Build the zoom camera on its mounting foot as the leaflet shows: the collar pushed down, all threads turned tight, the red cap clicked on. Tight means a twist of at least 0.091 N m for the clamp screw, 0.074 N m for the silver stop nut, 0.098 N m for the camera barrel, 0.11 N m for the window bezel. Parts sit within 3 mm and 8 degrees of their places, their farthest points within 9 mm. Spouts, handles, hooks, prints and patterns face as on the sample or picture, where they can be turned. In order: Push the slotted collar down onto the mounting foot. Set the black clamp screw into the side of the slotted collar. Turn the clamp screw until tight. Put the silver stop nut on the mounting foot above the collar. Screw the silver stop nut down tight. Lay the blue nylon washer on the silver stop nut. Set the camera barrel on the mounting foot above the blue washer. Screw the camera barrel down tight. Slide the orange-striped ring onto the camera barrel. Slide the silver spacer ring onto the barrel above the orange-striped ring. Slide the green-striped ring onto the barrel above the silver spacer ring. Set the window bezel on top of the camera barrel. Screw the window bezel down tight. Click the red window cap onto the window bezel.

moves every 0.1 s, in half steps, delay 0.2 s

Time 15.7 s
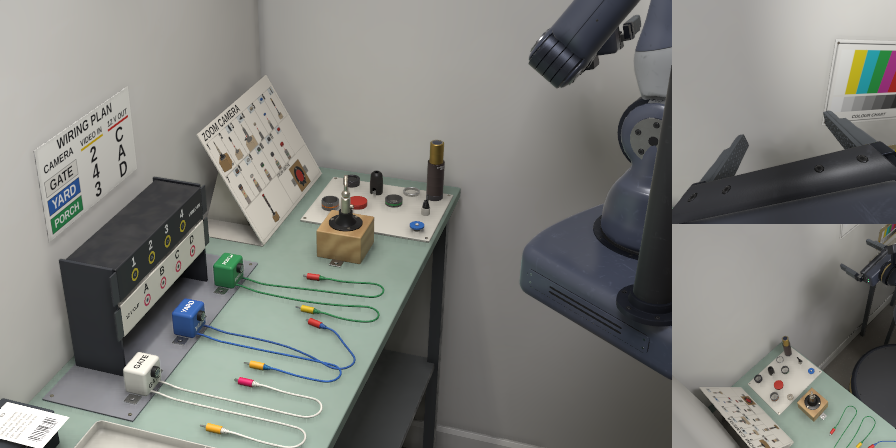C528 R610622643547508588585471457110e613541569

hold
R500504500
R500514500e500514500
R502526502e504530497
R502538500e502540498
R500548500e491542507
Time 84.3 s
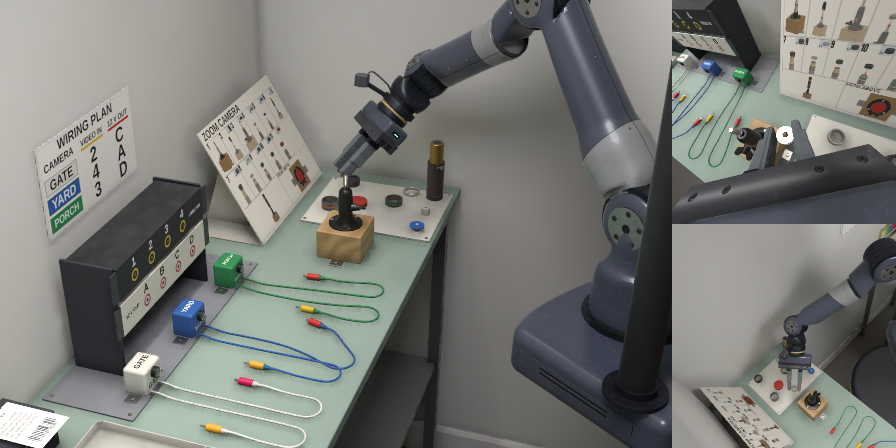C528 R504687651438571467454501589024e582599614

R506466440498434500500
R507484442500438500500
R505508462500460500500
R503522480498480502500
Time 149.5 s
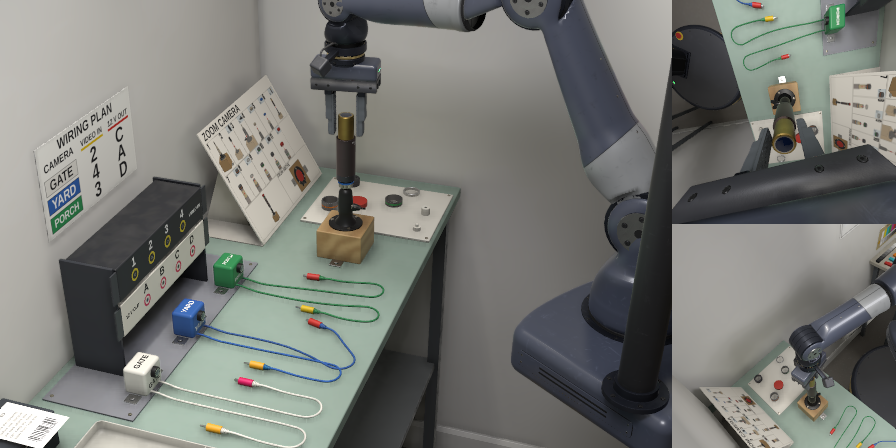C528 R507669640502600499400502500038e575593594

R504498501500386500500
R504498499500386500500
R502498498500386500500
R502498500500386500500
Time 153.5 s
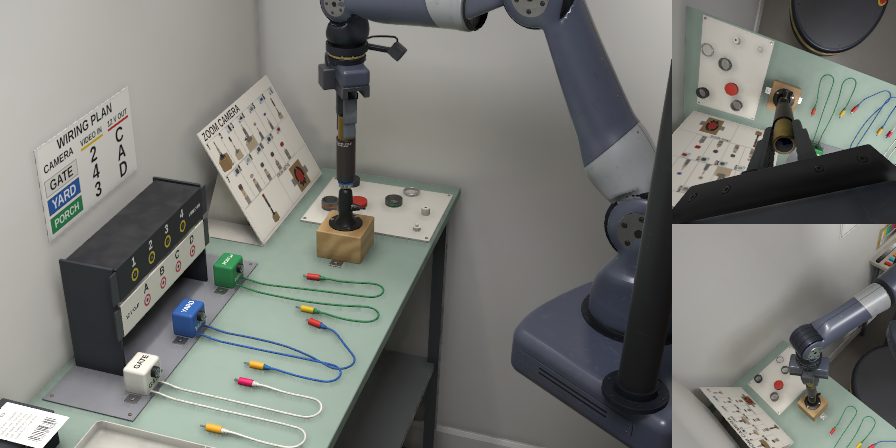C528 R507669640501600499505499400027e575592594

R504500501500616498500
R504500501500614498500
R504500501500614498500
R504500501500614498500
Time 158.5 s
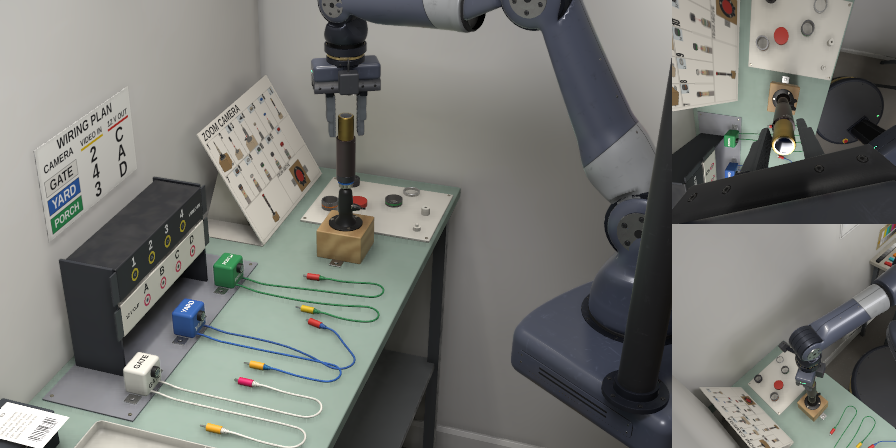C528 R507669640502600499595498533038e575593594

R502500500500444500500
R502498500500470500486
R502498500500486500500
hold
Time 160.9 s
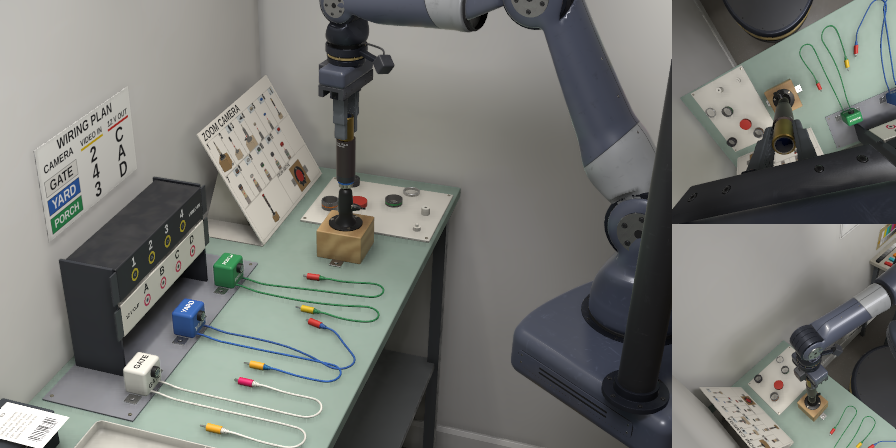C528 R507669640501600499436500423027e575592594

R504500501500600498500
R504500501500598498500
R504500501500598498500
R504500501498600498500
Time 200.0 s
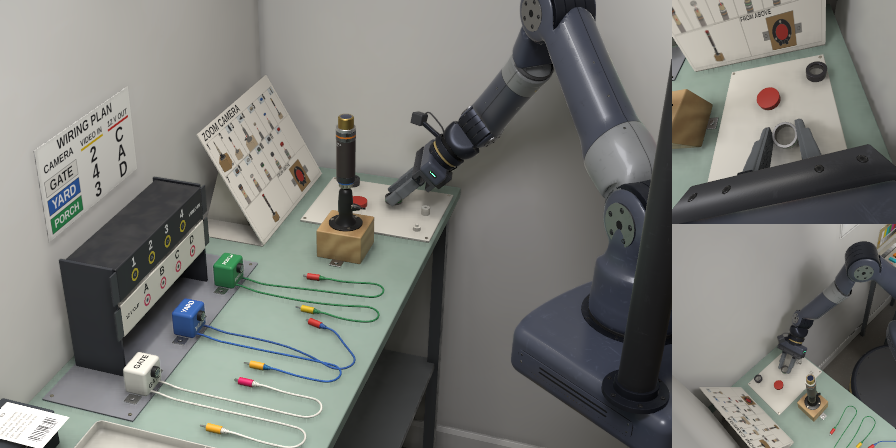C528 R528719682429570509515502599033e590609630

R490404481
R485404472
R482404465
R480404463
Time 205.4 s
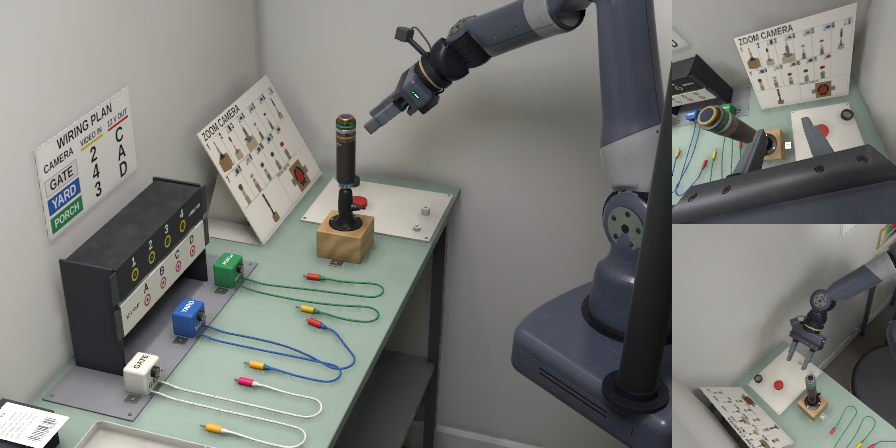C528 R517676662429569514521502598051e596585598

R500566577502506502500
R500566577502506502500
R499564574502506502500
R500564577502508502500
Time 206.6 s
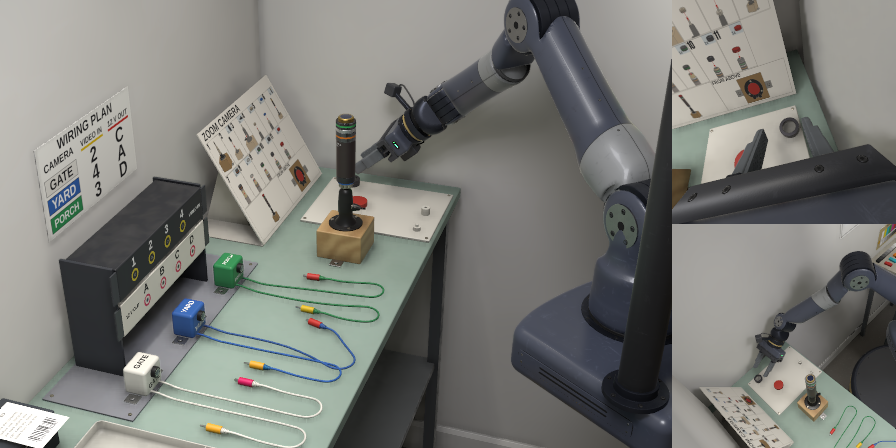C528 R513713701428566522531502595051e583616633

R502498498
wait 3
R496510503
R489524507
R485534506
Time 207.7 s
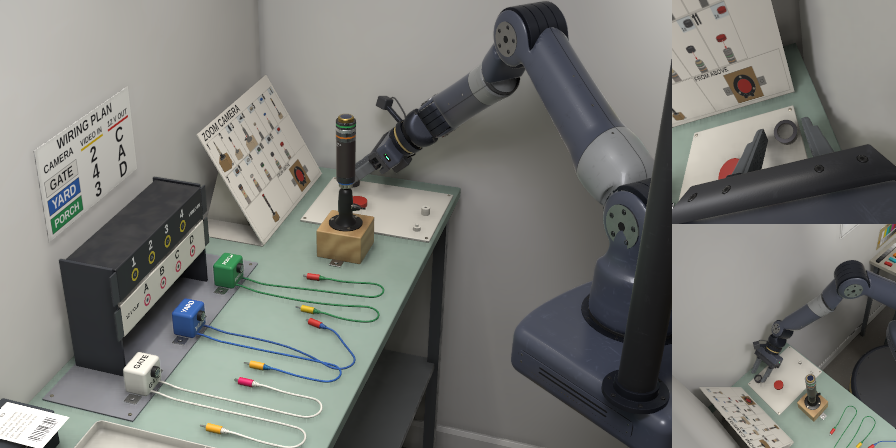C528 R509722704428566522531502595051e580624637

R500502500
hold
hold
hold
R502498500500500500478
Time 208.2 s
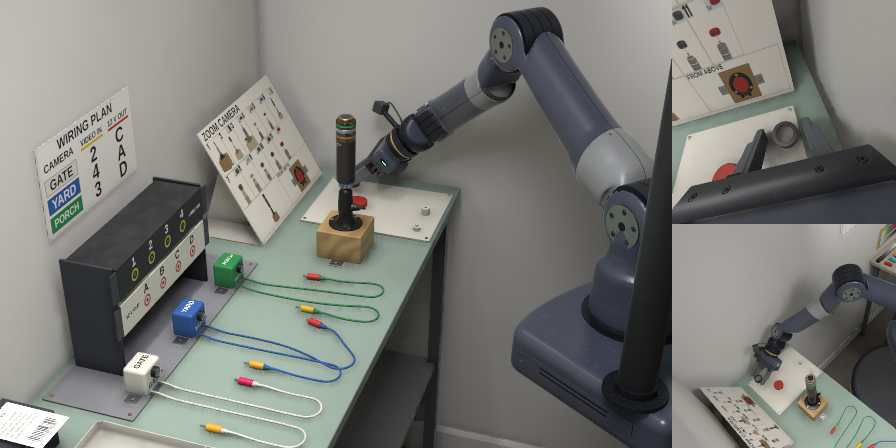C528 R508723704428566522531502595051e579625637

hold
hold
hold
hold
hold
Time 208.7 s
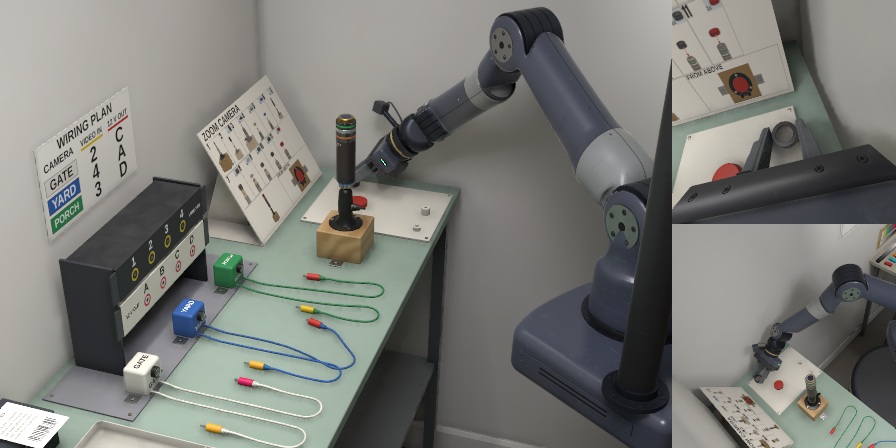C528 R508723704428566522531502595034e579625637

R500498498500500500495
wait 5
R502478496
R501454492500496500500
R499430476500488500500
R497418457500478500500
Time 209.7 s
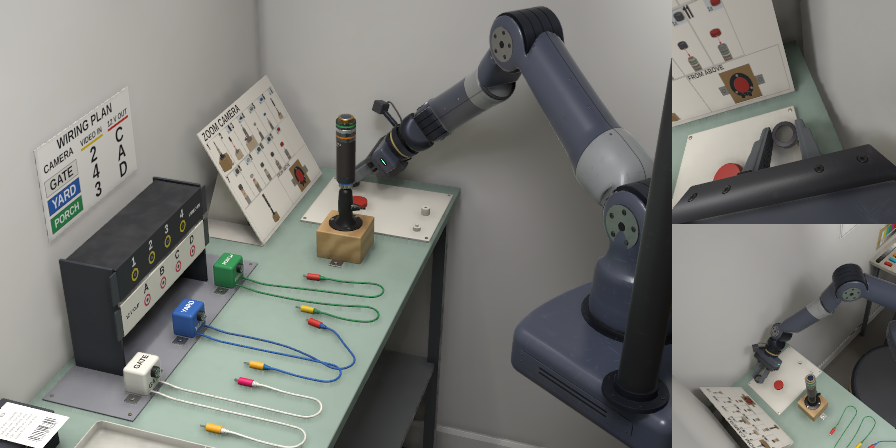C528 R508720703428566522531502595034e580622635

R495408443500470500500
R494408437500466500500
R495408431500464502500
R497410431500464502500
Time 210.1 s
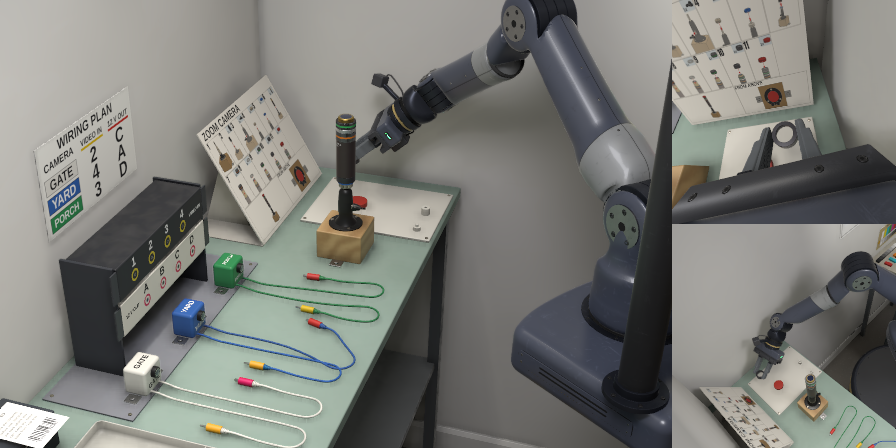C528 R507702694426566509514502599034e583610628

R495410431500462500500
R495410429500462500500
R495412425500460500500
R496414419500458500500
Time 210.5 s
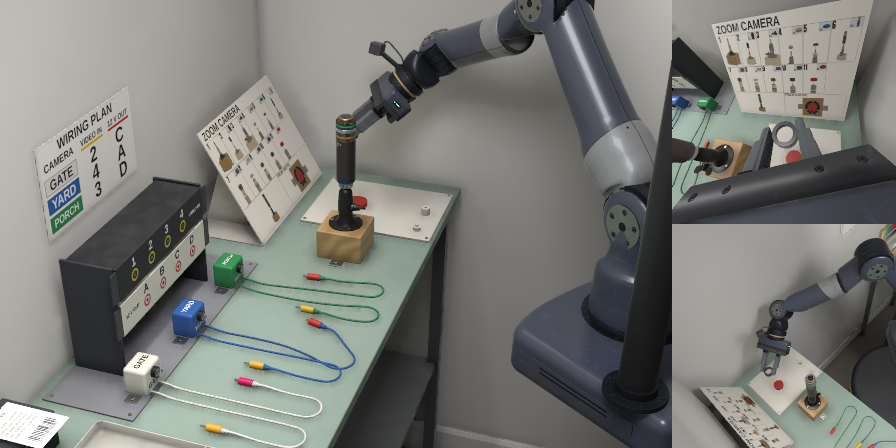C528 R506682679426566489486502599034e586601620

R497418415498456500500
R497424415498454502500
R497426411500452502500
R499430409500450500500
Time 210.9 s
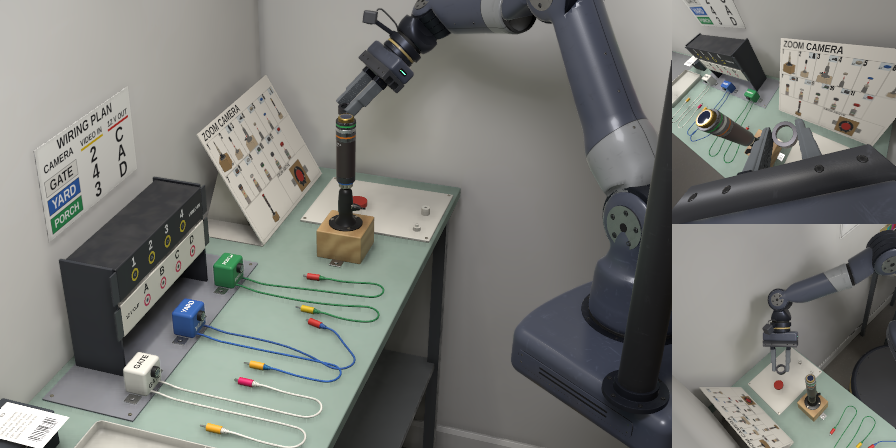C528 R505664661433566466456502590034e587596613

R499454409500450500500
R498482419500456502500
R499510447498472502500
R501528480498488500500
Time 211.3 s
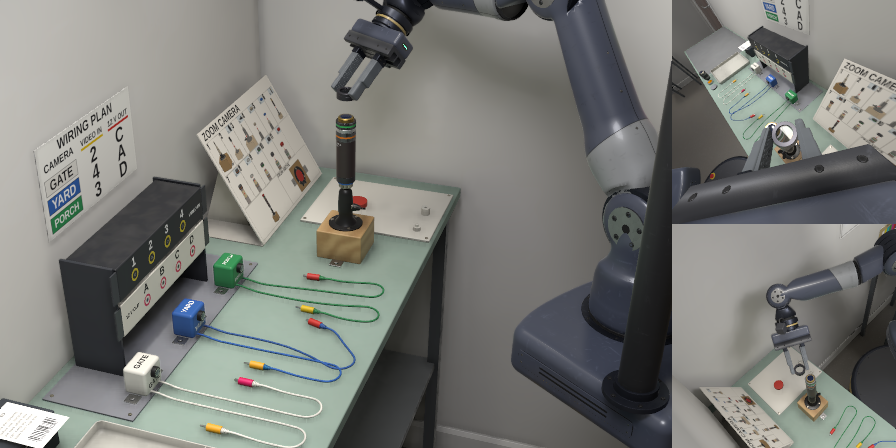C528 R505653642449566445427502569034e584594609

R502522496
hold
hold
hold
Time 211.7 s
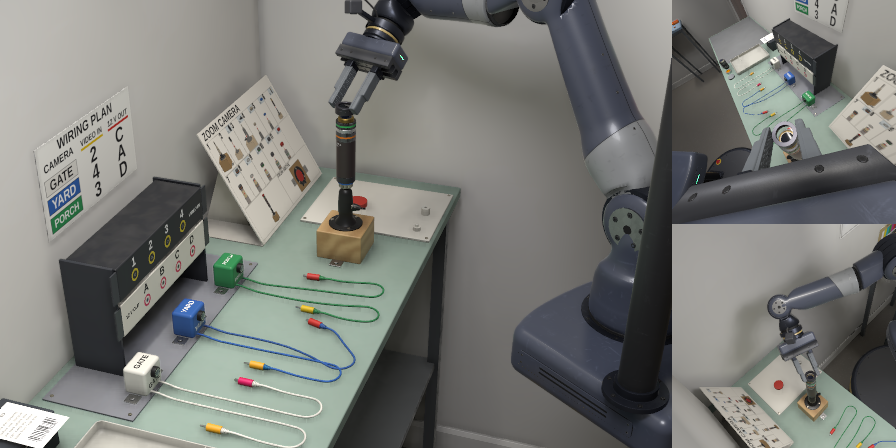C528 R505657638454565439421502562034e583596609

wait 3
R502500498
R504502501
R504502501
R502504500
R502506500
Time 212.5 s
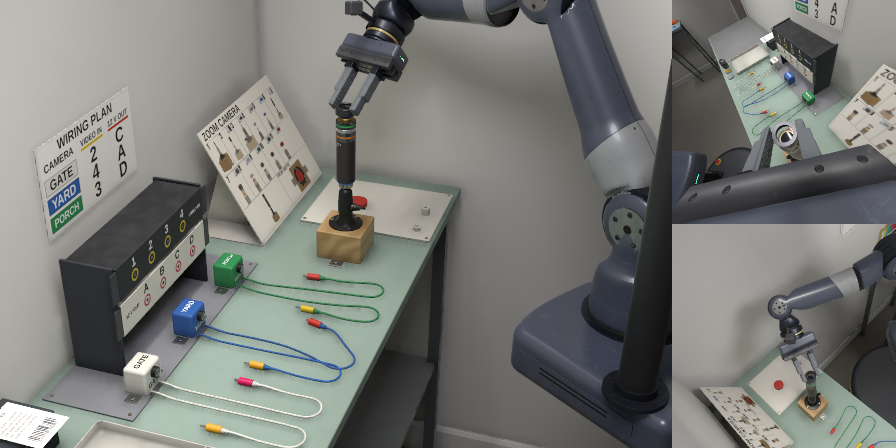C528 R505657638454565440421502562034e583596609

R502506498
R502506498
R502506500
R502506500
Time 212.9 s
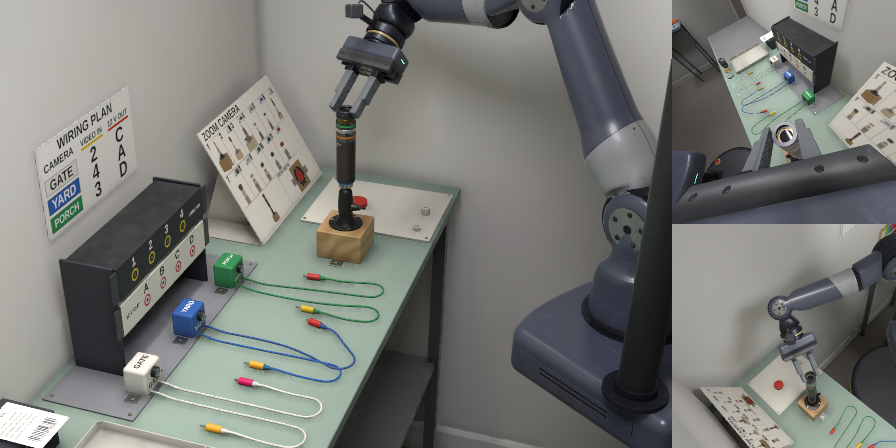C528 R505658638454565440421502562034e583596610

hold
hold
R500502500502510500500
R500502500502520500500
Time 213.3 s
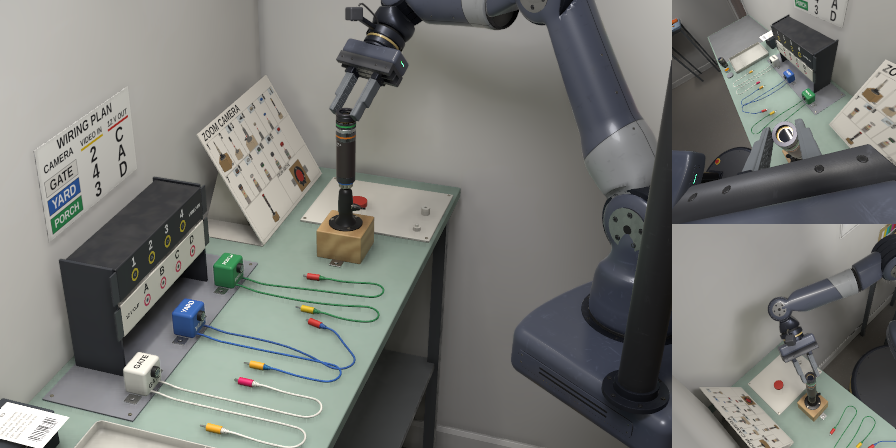C528 R505659638454565440421502562034e582596610

R500502500500528500500
R500502500500532500500
R500502500502536500500
R500502500500536500500
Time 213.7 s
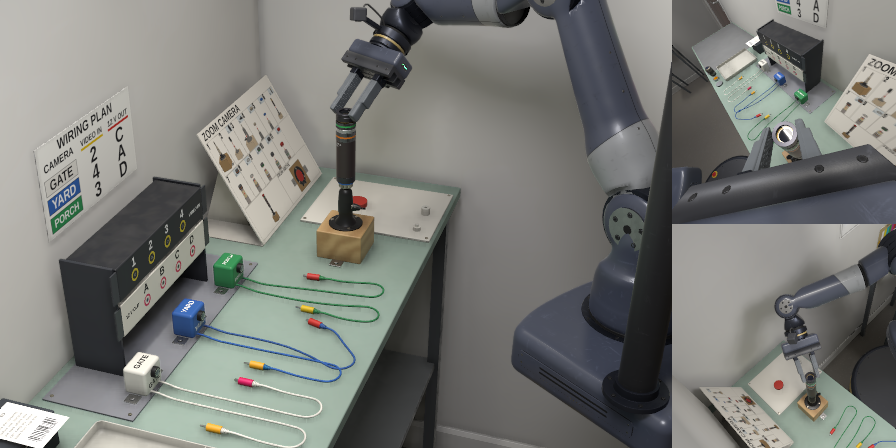C528 R505659638442565451437502578034e587592605

R500502500500536500500
R500502500500536500500
R502502500500536500500
R502502500500536500500
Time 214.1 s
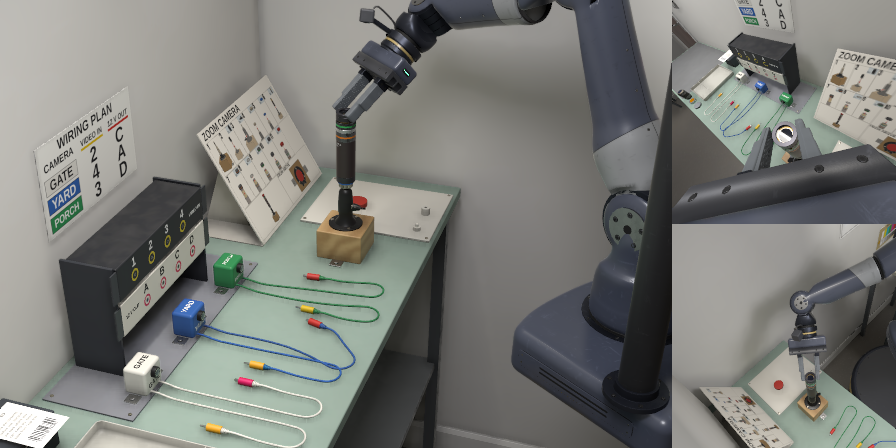C528 R505660639431565469461502592034e592586597

R502502500500536498500
R502502500500536498500
R502502500500534500500
R502500500500536500500
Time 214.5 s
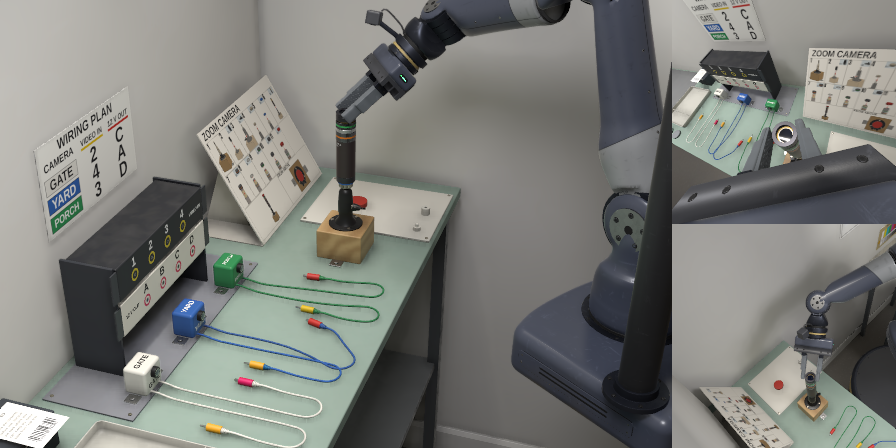C528 R505660639426566489487502599034e597582590

R502500500500536500500
R502500500500534500500
R502500500500528500500
R502500500500522500514
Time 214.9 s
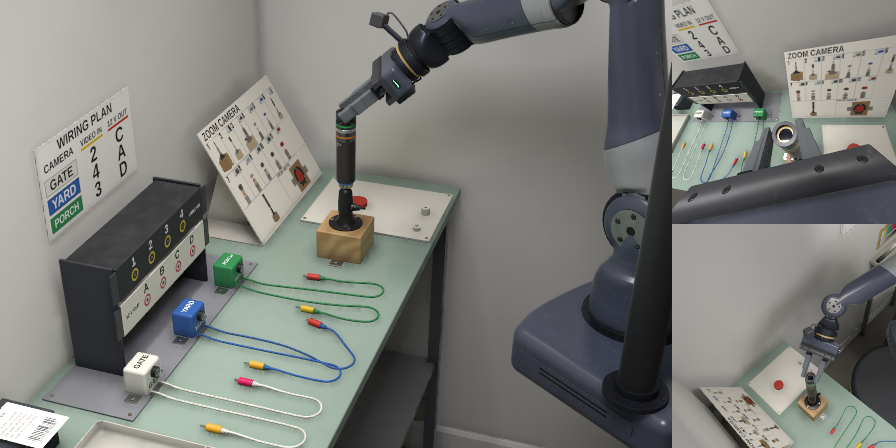C528 R504660640425566509513502599034e600580583

R502500498500514500500
hold
R502498500500500500500
hold
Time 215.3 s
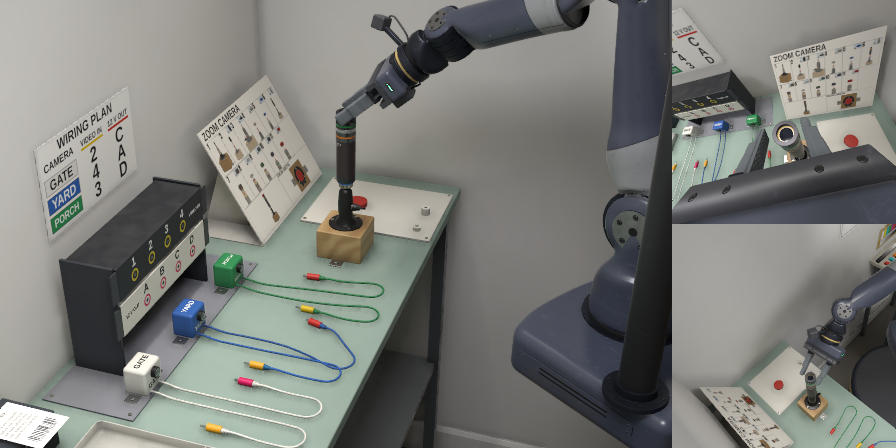C528 R505660639427566515522502598048e602579580

R500500500
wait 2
R502498500
R502498500499500496500
R504500499497496479500
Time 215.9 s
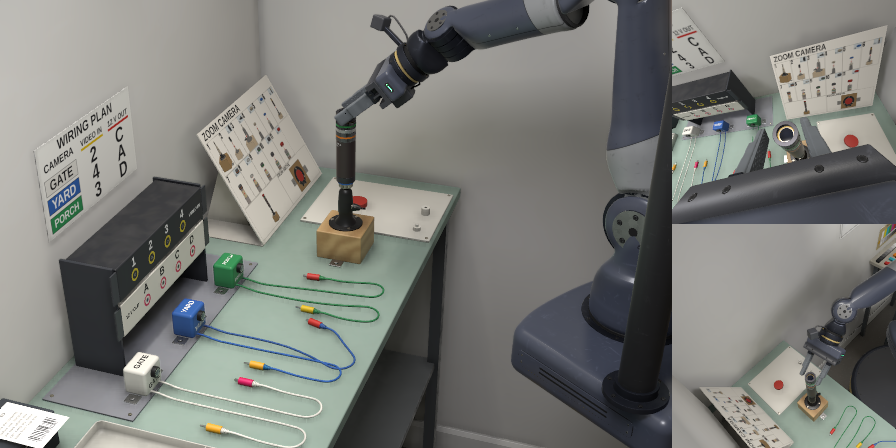C528 R504660639427566515521502598048e601580580

R504500497499490462500
R506500497507472442500
R506500501515454431500
R506498503517436430500
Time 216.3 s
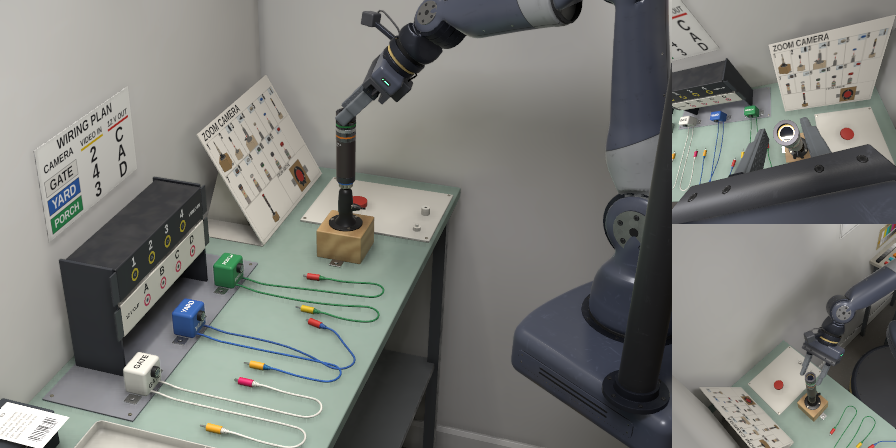C528 R505660639441580510515498599048e597581583

R506496501514424437500
R504496499509416447500
R504496499505410460500
R504496499503404474500
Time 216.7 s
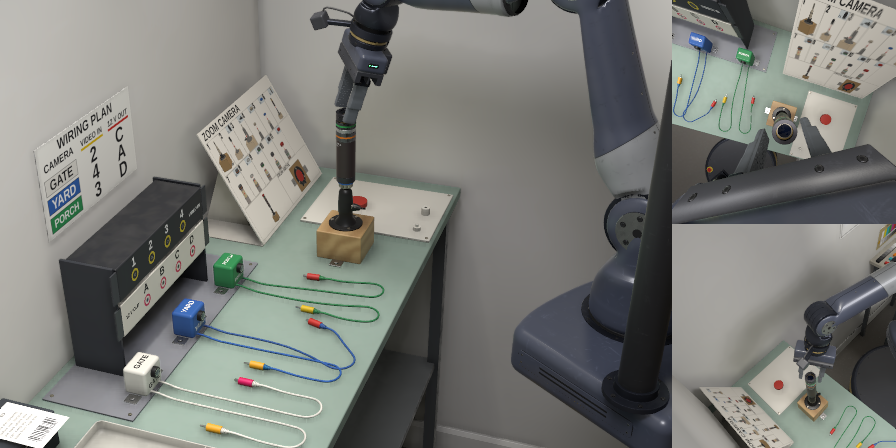C528 R506659640488599502453493588048e582588591

R504498499502400486500
R502498498501398494500
R502500498500400498500
R502500498500398500500
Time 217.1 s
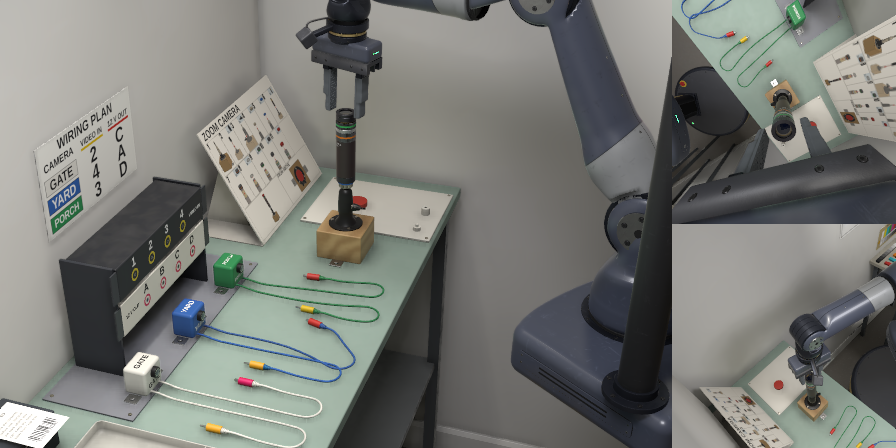C528 R506659639501600499409501541048e576591593

R502500498500398500500
R502498500500400500500
R502498500500400500500
R502498500500398500500
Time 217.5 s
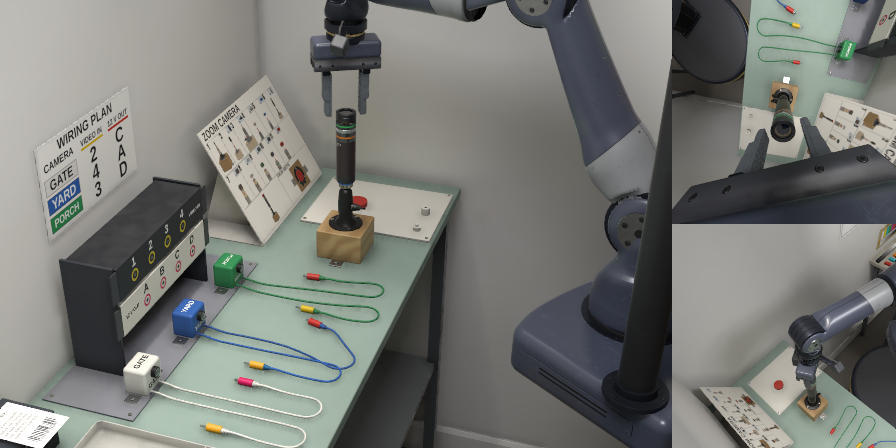C528 R506659639501600499410501457048e576592593

R502498498502396500500
R504500499502396502500
R504500499500400500500
R502498500500400500500
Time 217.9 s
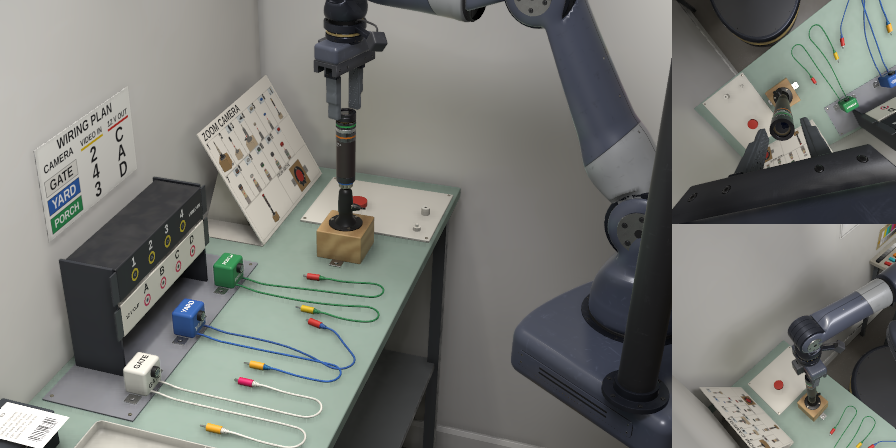C528 R506659639501600499457500410048e576591593

R500498500500398500500
R502498500500398500500
R504500501502396500500
R504500501502398502500
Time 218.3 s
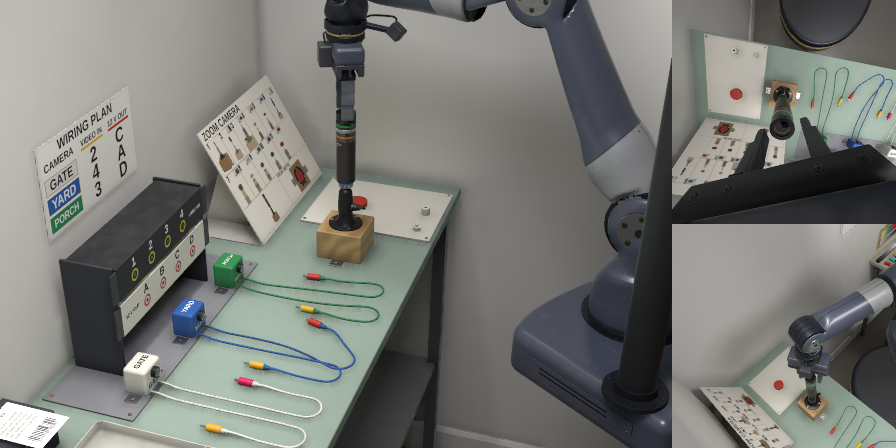C528 R506659639501600499532498405048e576592593

R502498498500398500500
R502498500500398500500
R502500500500398500500
R502502500502398500500
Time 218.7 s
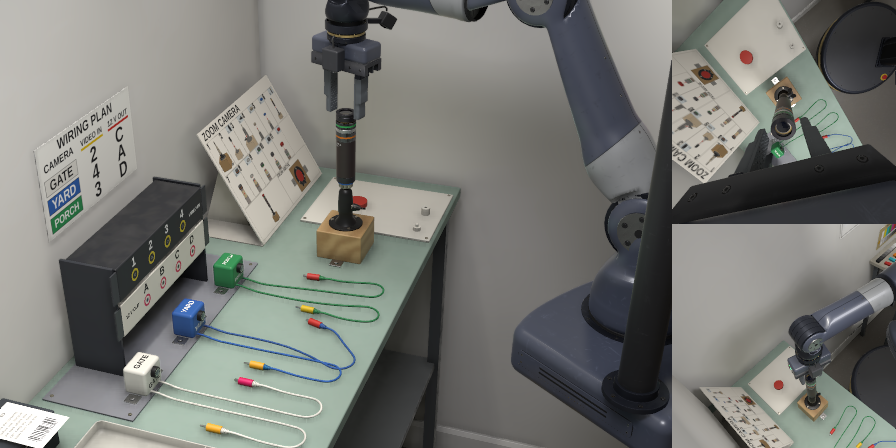C528 R506659639501600499589498454048e576592593

R502504498502398500500
R502504498500400500500
R502502500500406502500
R502502500500426502500
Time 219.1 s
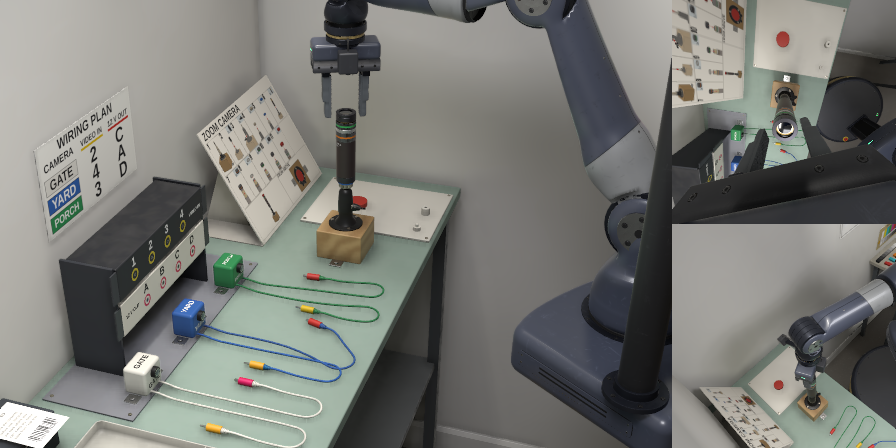C528 R506660639502600499596499530048e576592593

R502502500500450500500
R502502500500474500500
hold
hold
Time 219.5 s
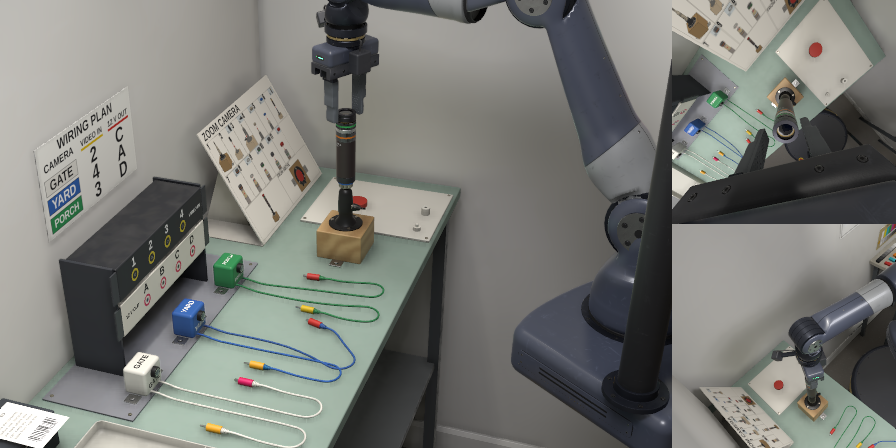C528 R506661639501600499570500572048e576592594

hold
R504496501500500500483
R506496501
hold
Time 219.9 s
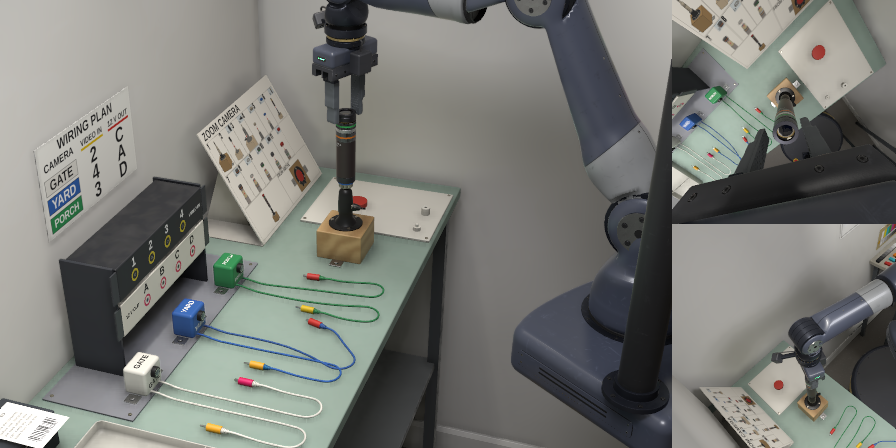C528 R506661639501600499569500572044e576592594

hold
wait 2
R502498498500502500496
R502498498500508500500
R502498498500536500500
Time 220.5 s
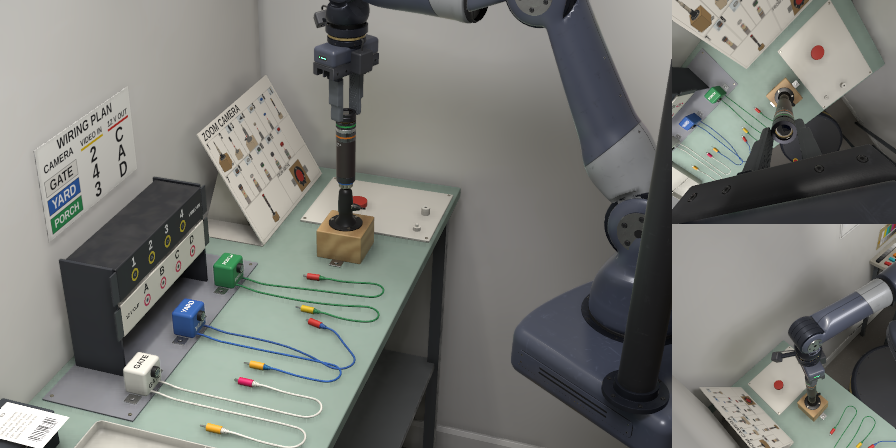C528 R507661640501600499570500572034e576591594

R502498498500570500500
R502498498500594500500
R502498498500608500500
R502498498498612500500
